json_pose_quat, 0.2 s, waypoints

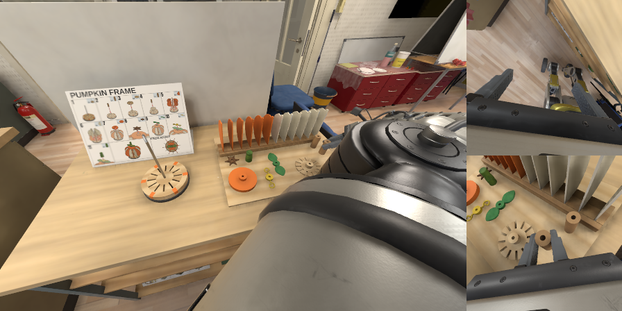R 136 -678 83, 68 18 -71, 25 -97 0, 23. L 280 249 302, 0 0 -100, 0 -100 0, 110. Base. Head -48 45. Camera 94 -60 505, 47 -52 -71, -74 -67 0
{"right": {"position": [0.136, -0.678, 0.083], "rotation": [0.049, -0.917, -0.118, -0.379], "gripper": 0.023}, "left": {"position": [0.280, 0.249, 0.302], "rotation": [0.000, -1.000, 0.000, 0.000], "gripper": 0.110}, "base": [0.000, 0.000, 0.000], "head": [-0.836, 0.787]}

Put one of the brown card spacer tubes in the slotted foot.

{"right": {"position": [0.160, -0.643, 0.110], "rotation": [0.054, -0.915, -0.130, -0.378], "gripper": 0.000}, "left": {"position": [0.280, 0.250, 0.302]}}
